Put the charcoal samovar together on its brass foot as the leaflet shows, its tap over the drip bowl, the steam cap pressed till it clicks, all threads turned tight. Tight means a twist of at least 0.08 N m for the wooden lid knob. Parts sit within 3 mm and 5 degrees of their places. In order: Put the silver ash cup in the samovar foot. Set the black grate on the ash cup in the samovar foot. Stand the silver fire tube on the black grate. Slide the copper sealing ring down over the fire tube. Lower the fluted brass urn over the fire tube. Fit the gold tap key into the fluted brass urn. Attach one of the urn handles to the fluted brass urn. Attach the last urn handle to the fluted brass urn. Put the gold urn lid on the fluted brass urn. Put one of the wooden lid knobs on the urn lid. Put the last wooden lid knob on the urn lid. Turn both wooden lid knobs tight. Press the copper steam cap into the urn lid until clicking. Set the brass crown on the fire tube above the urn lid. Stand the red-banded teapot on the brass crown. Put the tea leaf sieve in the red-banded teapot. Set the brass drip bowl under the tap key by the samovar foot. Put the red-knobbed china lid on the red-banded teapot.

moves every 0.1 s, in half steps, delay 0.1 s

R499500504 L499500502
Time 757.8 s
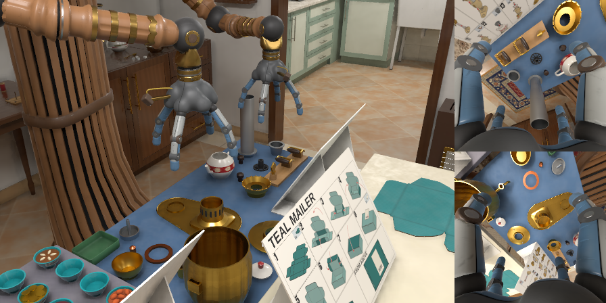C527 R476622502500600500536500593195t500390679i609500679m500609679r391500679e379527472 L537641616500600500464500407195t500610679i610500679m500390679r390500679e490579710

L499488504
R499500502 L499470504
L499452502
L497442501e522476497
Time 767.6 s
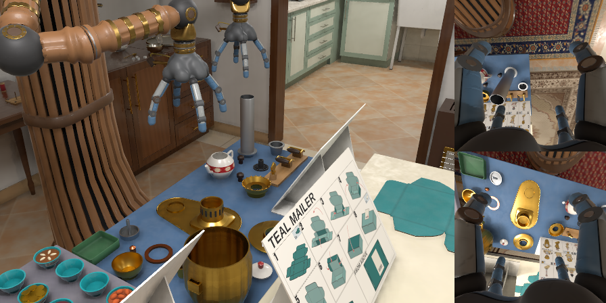C527 R470616543500600500591500541195t500390679i609500679m500609679r391500679e385555483 L513621684500600500485500599195t500610679i610500679m500390679r390500679e486509776

B500486485
B499471470
B498457457
B497450449
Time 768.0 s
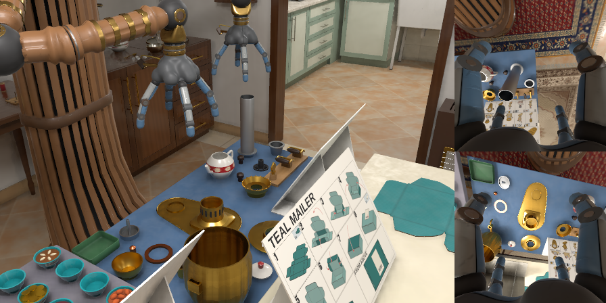C527 R461616531499600499594501535195t500390679i609500679m500609679r391500679e376555477 L513622669500600499491501600195t500610679i610500679m500390679r390500679e489509765

B497449448
B498456454
B499468467
R505496516498500499500 B499484483
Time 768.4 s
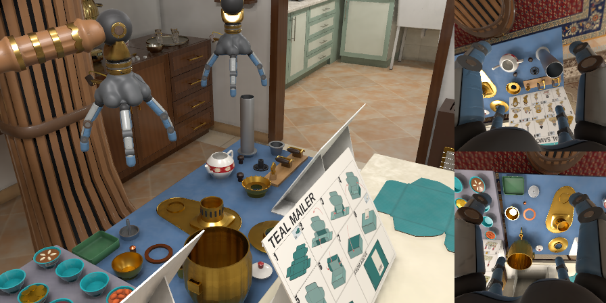C527 R433617497500600501598500521195t500390679i609500679m500609679r391500679e341555459 L504620626500600501505499600195t500610679i610500679m500390679r390500679e497509726

hold
hold
hold
hold
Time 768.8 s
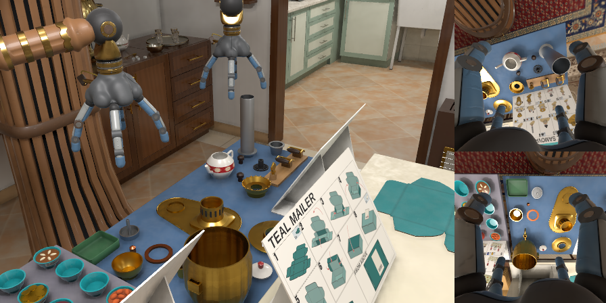C527 R431616497500600500598500520195t500390679i609500679m500609679r391500679e335555456 L504622625500600500507500600195t500610679i610500679m500390679r390500679e497509719

hold
hold
hold
L499502504
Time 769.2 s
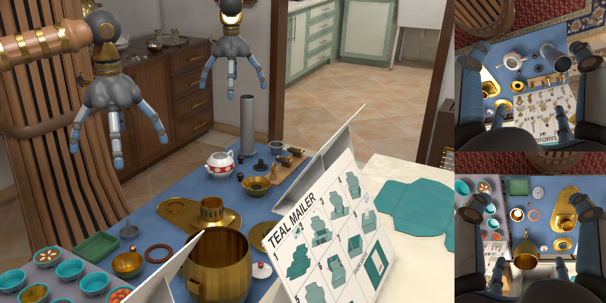C527 R430616495500600500598500519195t500390679i609500679m500609679r391500679e334555456 L503621623500600500507500600195t500610679i610500679m500390679r390500679e498509719

hold
hold
hold
R496500499
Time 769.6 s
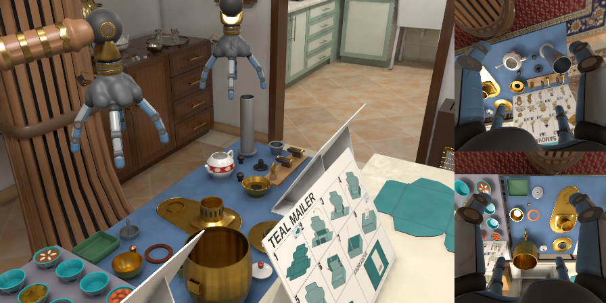C527 R431616496500600500598500519195t500390679i609500679m500609679r391500679e334555456 L504621624500600500507500600195t500610679i610500679m500390679r390500679e498509719

Re506504496 L496498499e503500499
Re506510494 Le503502499
Re508512494 Le502504501
Re508512494 Le500504500
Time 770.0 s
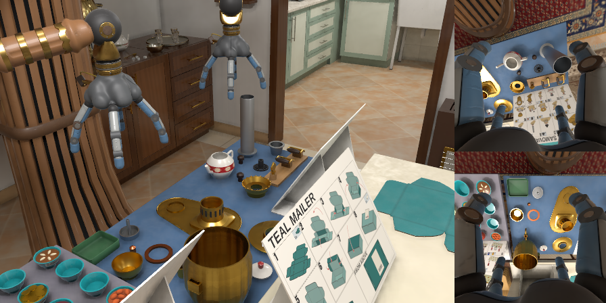C527 R431616495500600500598500519195t500390679i609500679m500609679r391500679e335556456 L504621624500600500507500600195t500610679i610500679m500390679r390500679e498510719

Re511514493 Le500508500
Re511516491 Le500508500
R498500499e511518491 Le499508502
Re511520491 Le499510502
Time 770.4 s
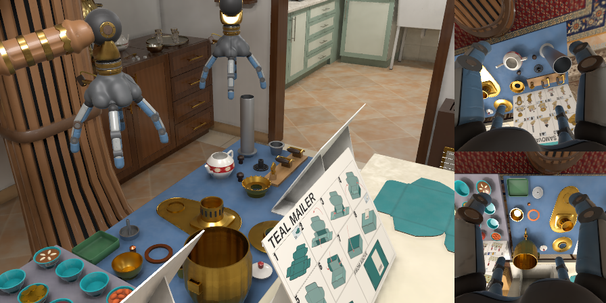C527 R431616496500600500598500519195t500390679i609500679m500609679r391500679e336560455 L504621624500600500507500600195t500610679i610500679m500390679r390500679e497512720

Re514520490 Le499510502
Re514520490 Le497510501
Re514520490 Le497512501
Re514520490 Le497512501
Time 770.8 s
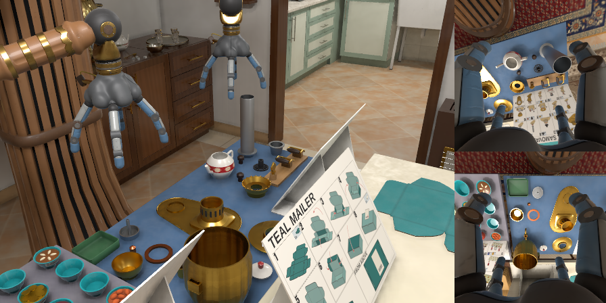C527 R431616496500600500598500519195t500390679i609500679m500609679r391500679e337565453 L504621624500600500507500600195t500610679i610500679m500390679r390500679e496514721

Re514522490 Le497512501
Re516520490 Le496514501
Re516520490 Le496514501
Re515520492 Le496514501
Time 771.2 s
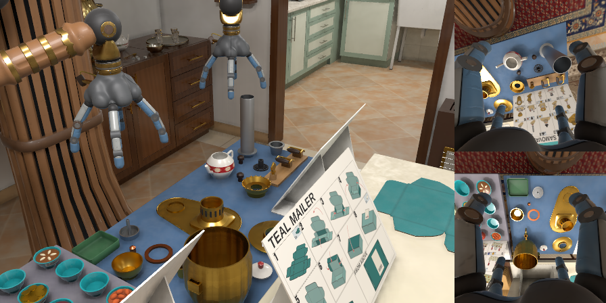C527 R431616495500600500598500519195t500390679i609500679m500609679r391500679e339570451 L504621624500600500507500600195t500610679i610500679m500390679r390500679e495518722

Re513516492 Le496512501
Re513514492 Le496512499
Re513514494 Le496512499
R498504499e510512495 Le498510499
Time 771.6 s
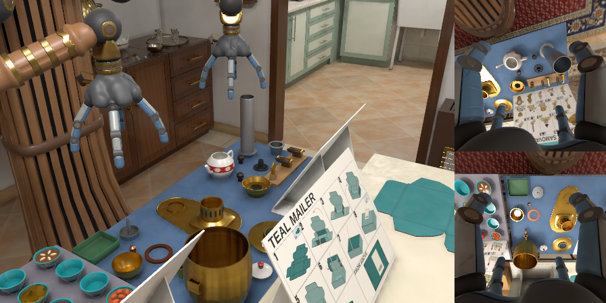C527 R431615496500600500598500519195t500390679i609500679m500609679r391500679e342574449 L504621624500600500507500600195t500610679i610500679m500390679r390500679e493521723

Re510508495 Le499508497
L497504501
Re508504496 Le501506498
hold
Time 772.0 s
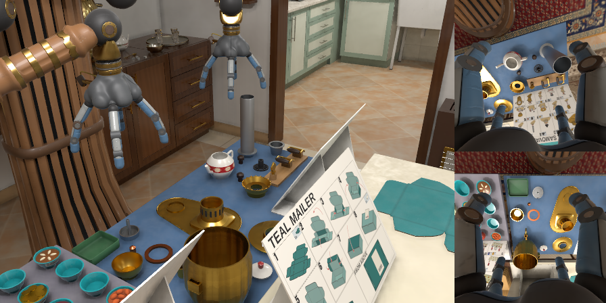C527 R431616495500600500598500519195t500390679i609500679m500609679r391500679e343576448 L504621624500600500507500600195t500610679i610500679m500390679r390500679e492522723

R497504501
hold
hold
L498502499
hold
